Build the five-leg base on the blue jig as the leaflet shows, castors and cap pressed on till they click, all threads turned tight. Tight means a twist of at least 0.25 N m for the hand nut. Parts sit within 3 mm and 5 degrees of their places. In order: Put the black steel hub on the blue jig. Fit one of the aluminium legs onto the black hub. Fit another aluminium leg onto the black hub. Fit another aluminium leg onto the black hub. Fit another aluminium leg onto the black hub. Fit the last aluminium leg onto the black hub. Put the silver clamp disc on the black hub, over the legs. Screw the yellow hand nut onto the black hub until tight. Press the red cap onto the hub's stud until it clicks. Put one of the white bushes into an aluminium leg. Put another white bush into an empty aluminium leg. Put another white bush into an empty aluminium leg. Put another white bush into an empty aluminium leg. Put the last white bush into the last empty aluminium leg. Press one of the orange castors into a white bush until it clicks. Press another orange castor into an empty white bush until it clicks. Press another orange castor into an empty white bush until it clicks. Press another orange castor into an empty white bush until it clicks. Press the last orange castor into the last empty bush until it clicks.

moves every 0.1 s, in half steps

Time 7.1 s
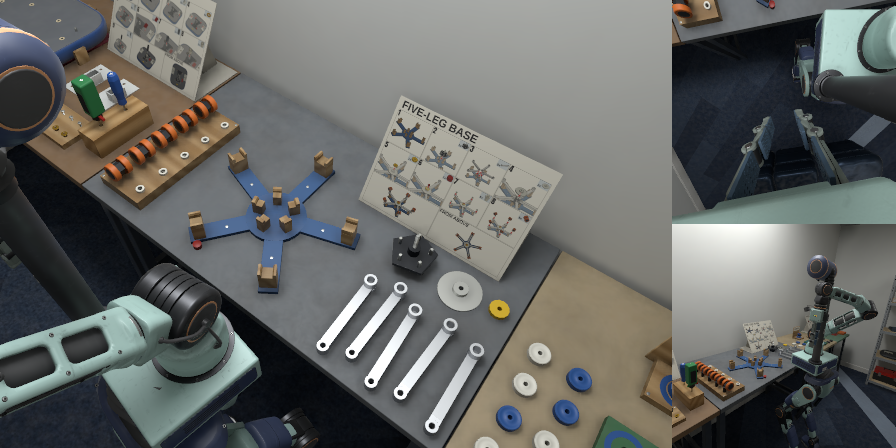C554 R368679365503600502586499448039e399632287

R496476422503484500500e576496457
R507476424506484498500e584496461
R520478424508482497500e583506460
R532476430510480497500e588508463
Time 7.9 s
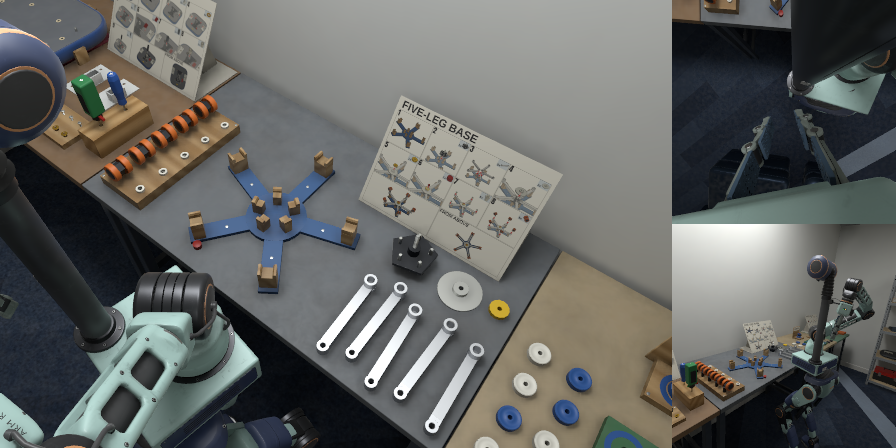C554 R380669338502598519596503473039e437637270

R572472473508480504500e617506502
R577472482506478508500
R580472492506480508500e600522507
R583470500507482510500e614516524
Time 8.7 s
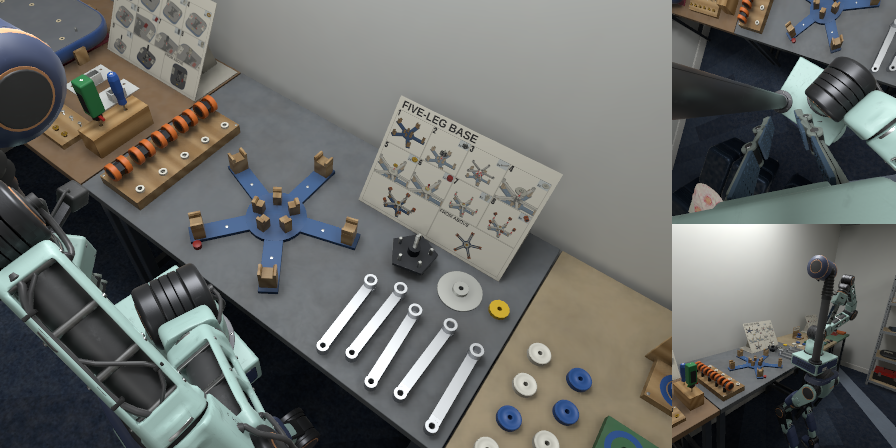C554 R416656336482593531598519501039e484648275

R592478545508502501500
R591486547504506499500e541516521
R590496549498510497500e531506521
R592506551491512494500e510494513
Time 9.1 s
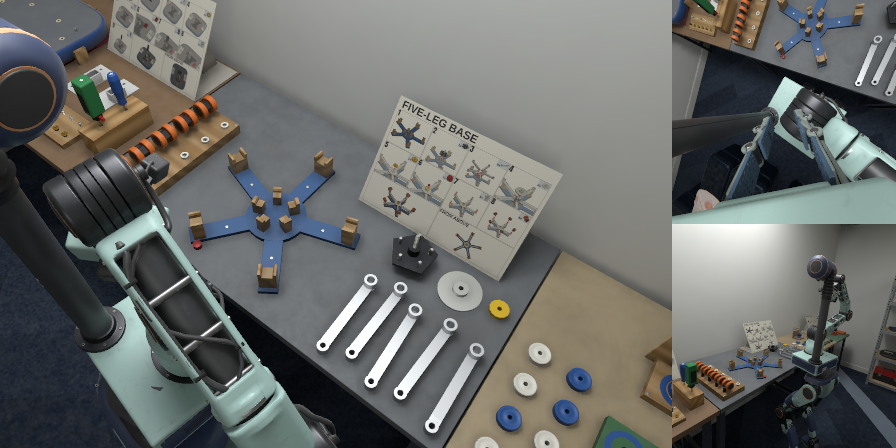C554 R439653347481593533598520498039e494652280

R590516549483514491500e504484512
R588524546476516488500e510474523
R584530541476516488500e508472524
R585532539476516488500e481466505
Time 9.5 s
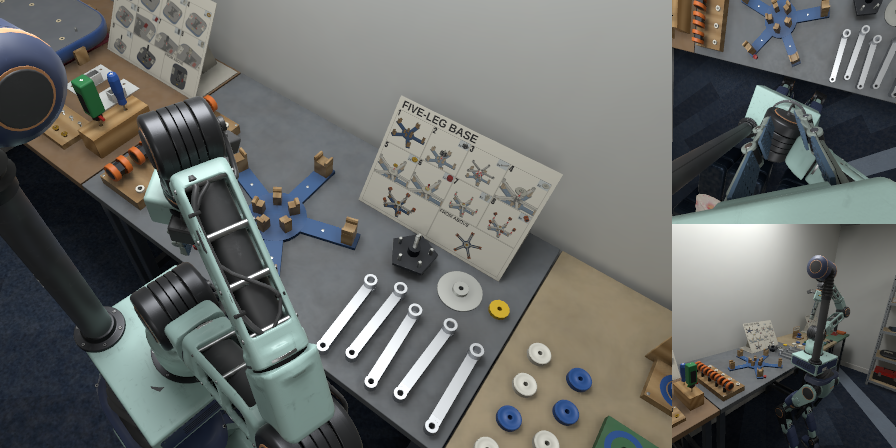C554 R458659357489598517598513485039e497648285

R584536534479514489500e449460483
R581538531483514491500e435456477
R583540530488512491500e433456481
R581538527491512492500e433454488
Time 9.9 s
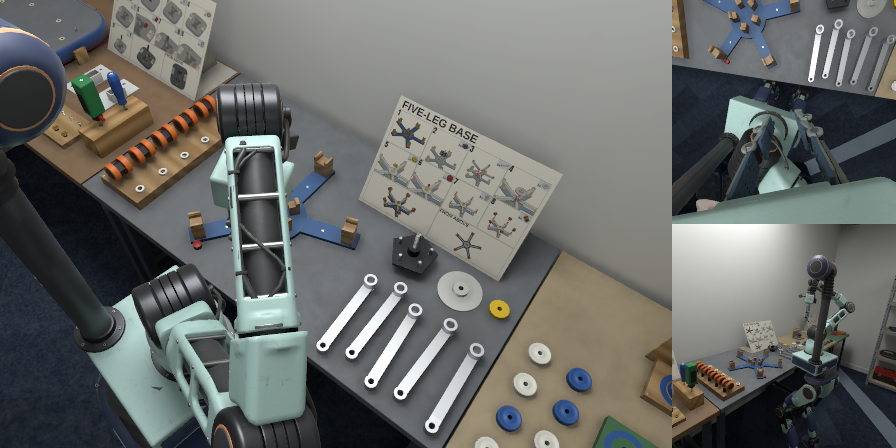C554 R476668364494600504597507475039e486639282

R549524515e455472494
Re481492495
hold
R502498499
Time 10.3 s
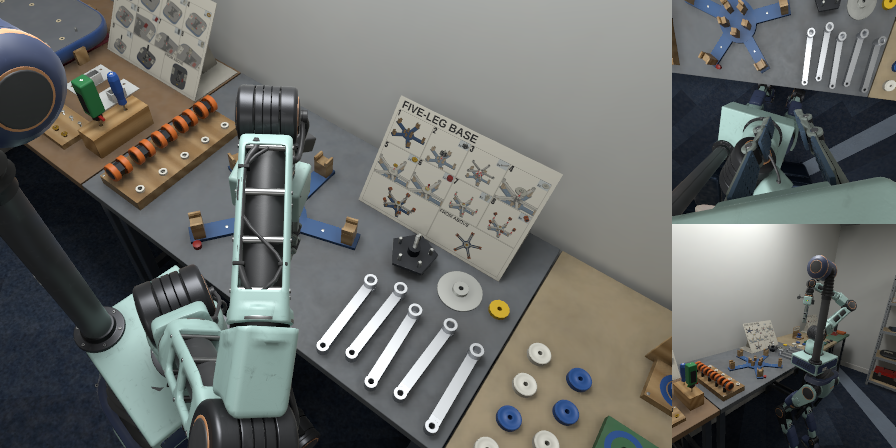C554 R480669365496600504596505473039e480635282

hold
R500500500
R498500504e491490502
R494500509498500501500e484480505
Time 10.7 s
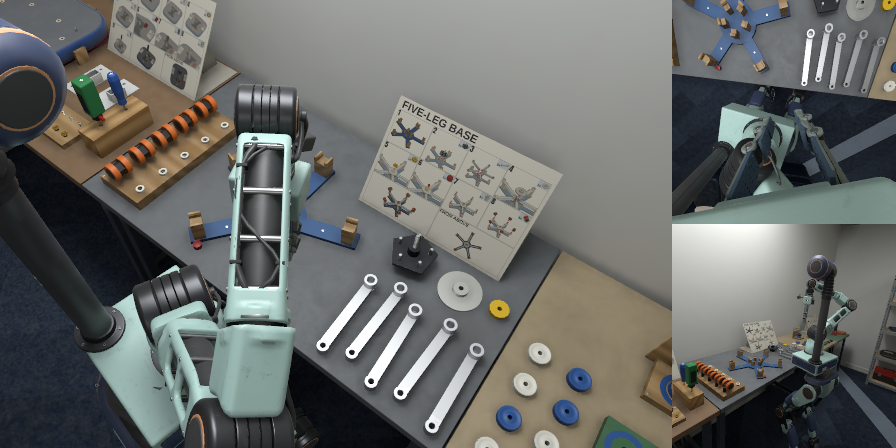C554 R480669365496600504596505473039e480634282

R492498513497498502500e477474510
R492498519498498504500e470468513
R491500524498498504500e462460516
R490500530498498504500e457454523
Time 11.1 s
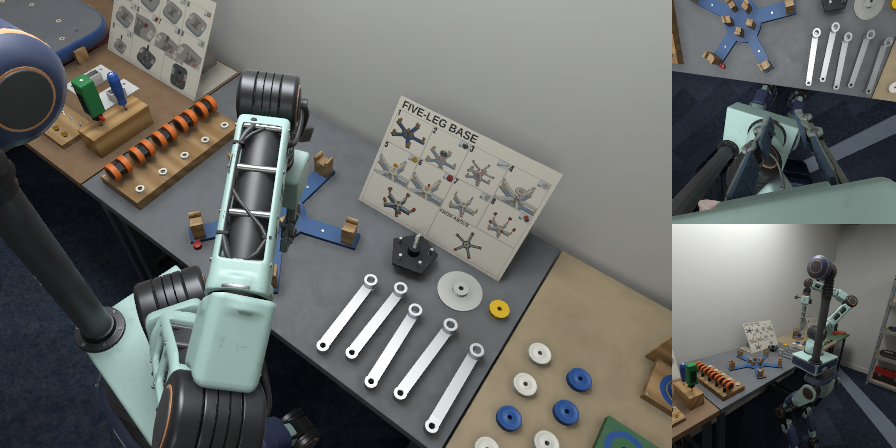C554 R478669370493600502596507474039e473627285

R491502534499500506500e453450528
R495506539499500506500e449446536
R501510544499500506500e447446546
R506514548500502507500e446446554
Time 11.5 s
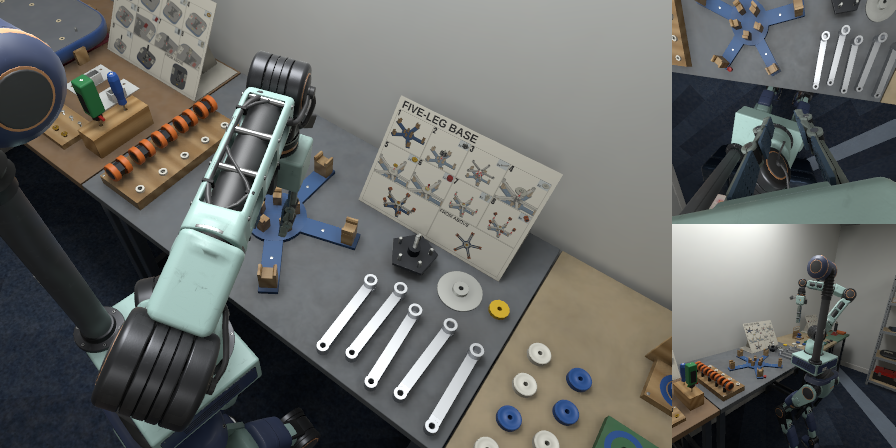C554 R478671379489599500596511474039e462615294

R514518552502504506500e447446563
R523522553502506503500e449450572
R533528553502506503500e455454580
R543536550504508502500e461458587
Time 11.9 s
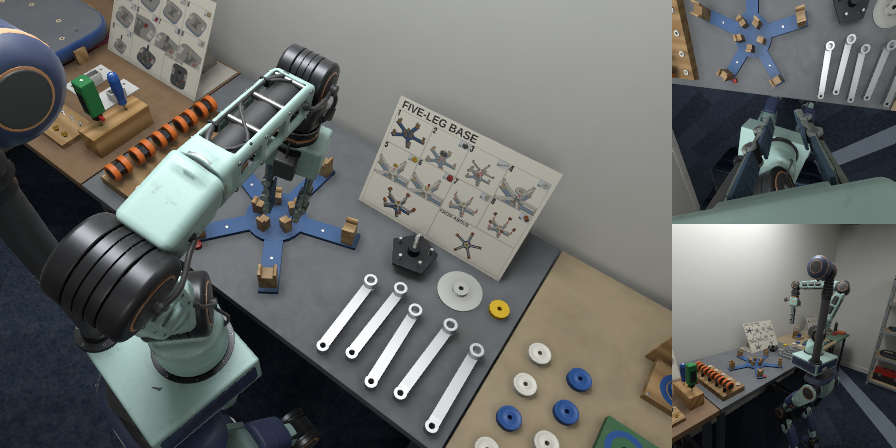C554 R484676390485599502594515470039e452603311

R552540546504510499500e469466589
R560544540503510498500e477474593
R568548534502510496500e487480595
R575550523502510493500e495486592
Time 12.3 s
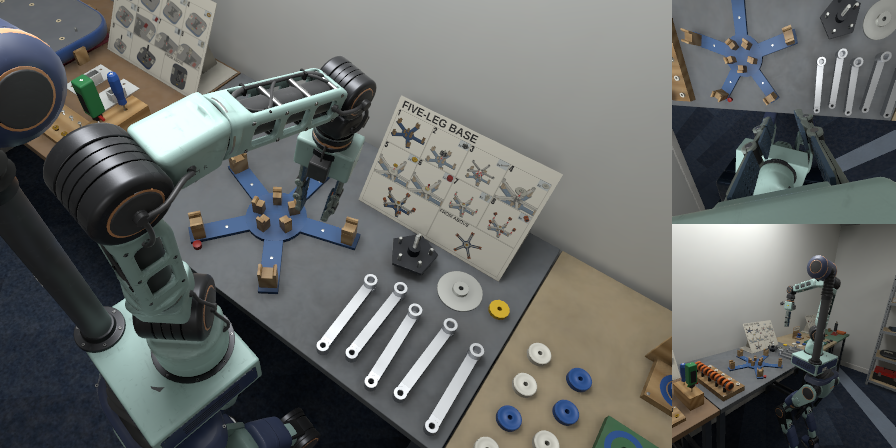C554 R498686398486599504592515464039e447597332

R578552513501510492500
R581554504500510490500
R578552496500510490500
R576550487498510491500
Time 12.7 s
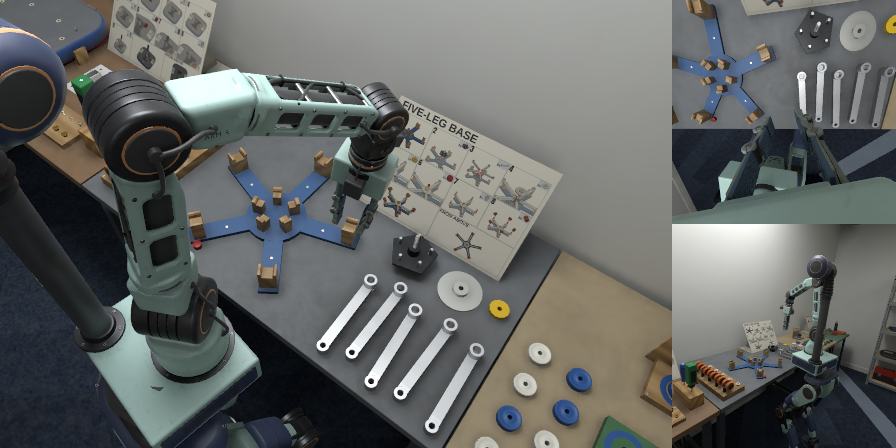C554 R513697399491599504590510458039e449596352

R572546483497508490500
R565542480497506490500
R554536479496506491500
R544530479497504492500
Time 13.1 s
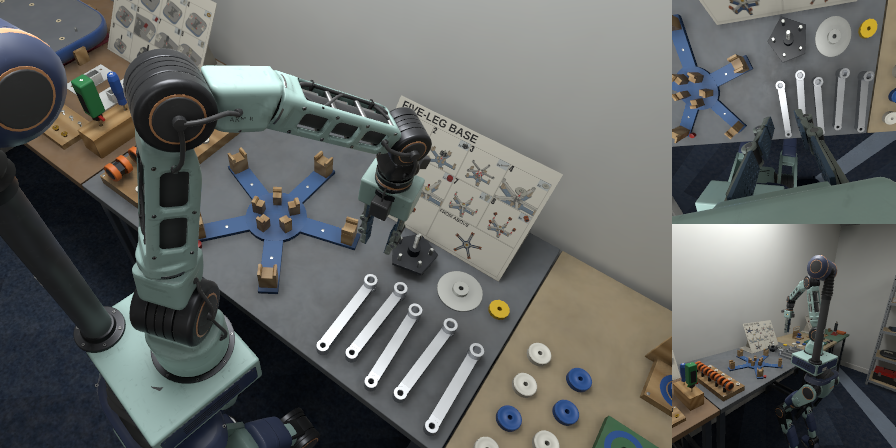C554 R528707393497600501588503452039e454599366

R534522482498504494500
R523516487498504494500
R514510492
R505504496499500498500
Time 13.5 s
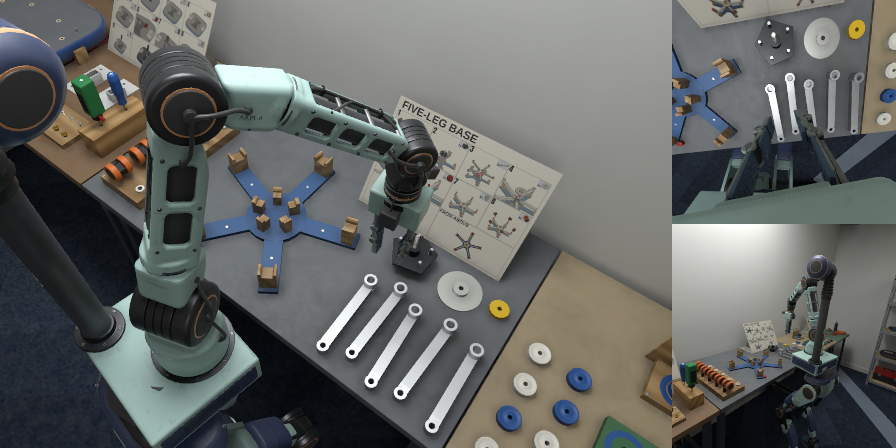C554 R533710391500600500587500451039e457600370

R502500499
hold
hold
R509510516500502500500
R523522533500506500500
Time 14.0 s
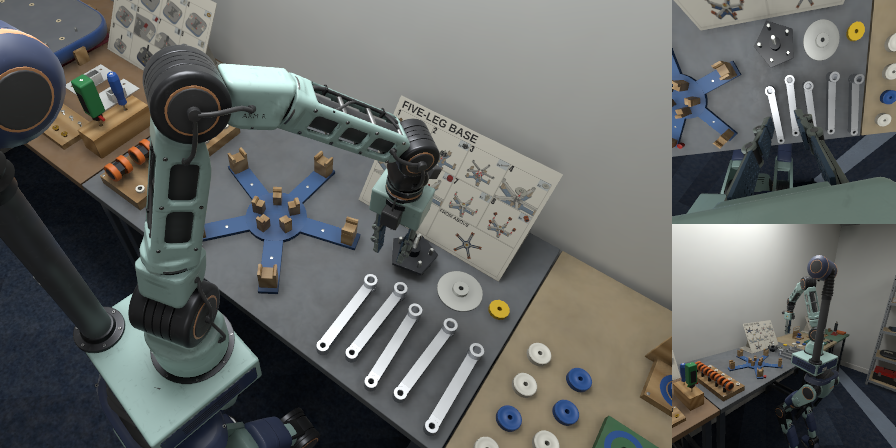C554 R534711392500600500587500450039e458601372

R539536558500510500500
R553548576500514500500
R559558588500516500500
R563562593500518500500
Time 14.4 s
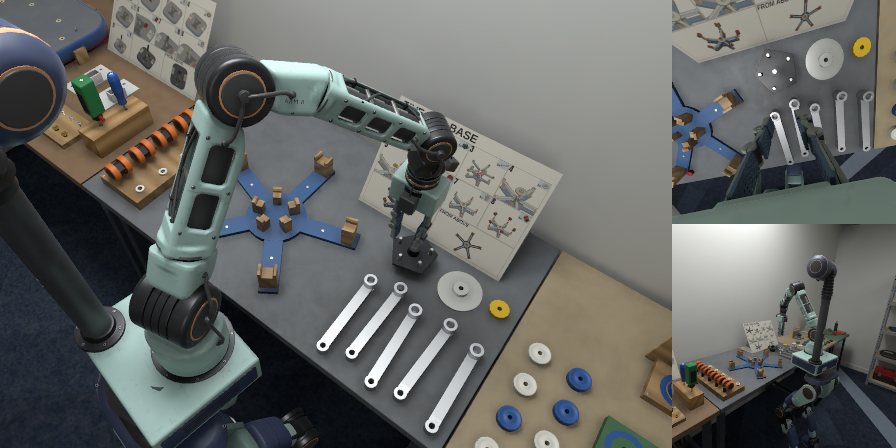C554 R546722410499600499581500441039e468611389

R559558588502518499500
R553554576502514499500
R534546547502508496500
R513536520503504498500
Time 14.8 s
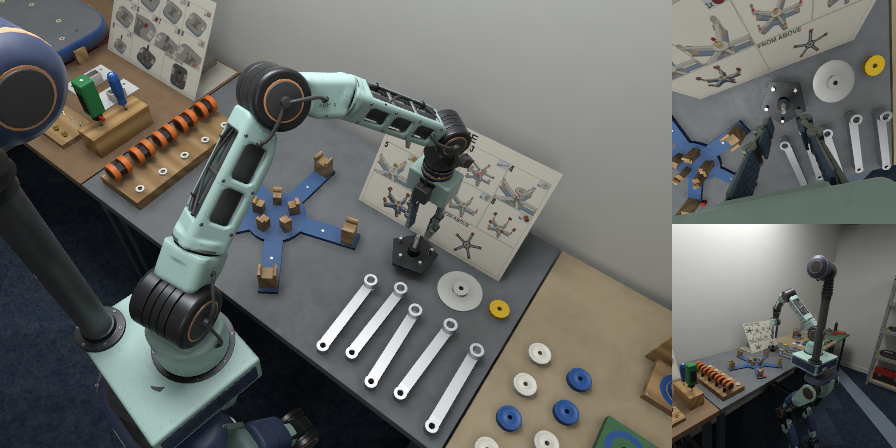C554 R555733422499600499575500434039e479625401

R504518505503502498500
R503506500
hold
hold
hold
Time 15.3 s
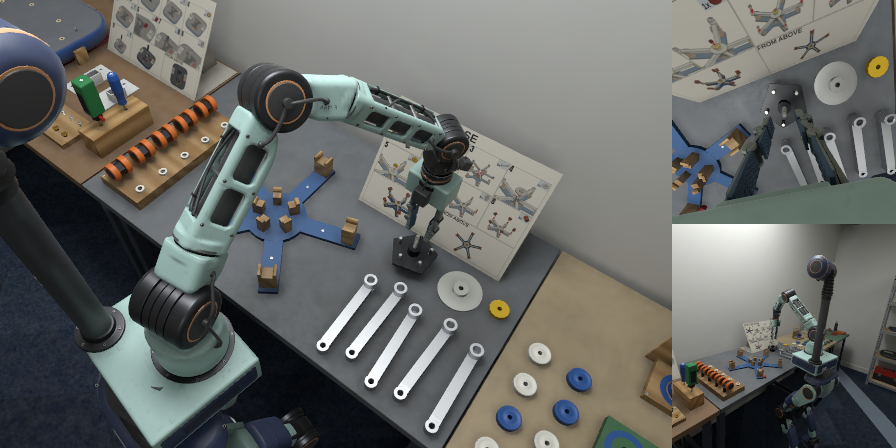C554 R556735423500600500575500434039e480626402

hold
R502518499
R502538499500498500500
R502554499
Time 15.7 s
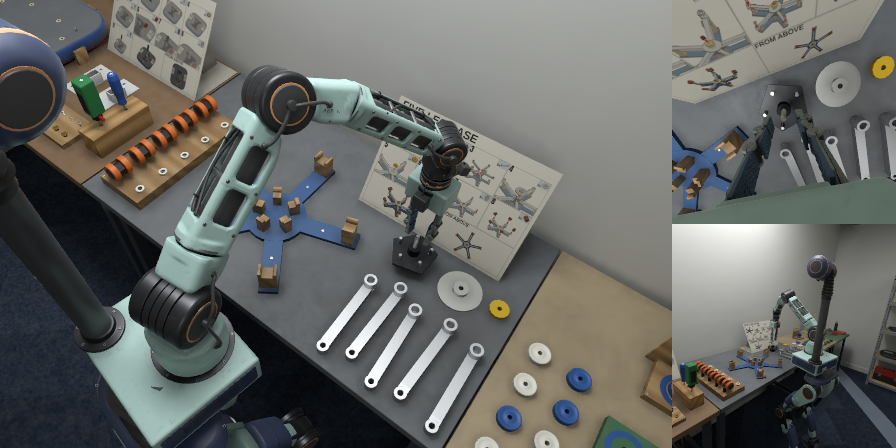C554 R556741423500600500575500434039e481628402

R500558500e512528519
R500558500
R501552502
R500540500
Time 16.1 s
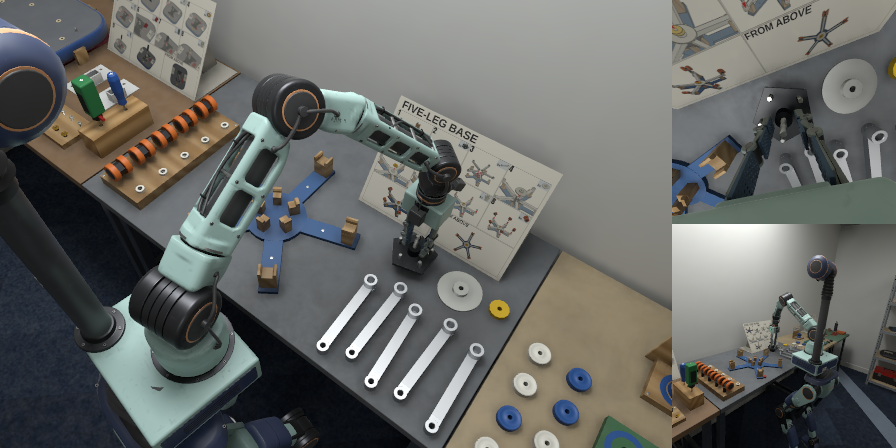C554 R556753423500600500575500434039e484634406

R500528500
R500516500
hold
hold
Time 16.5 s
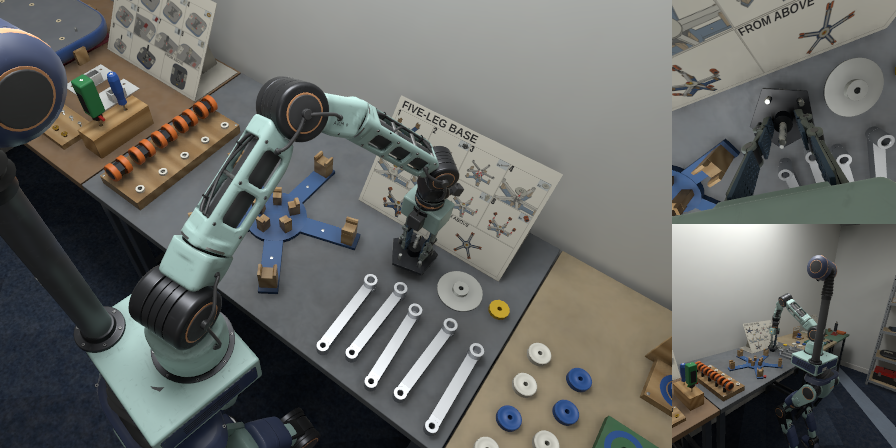C554 R556756423500600500575500434039e486636406

R498498501500500500461
hold
hold
hold
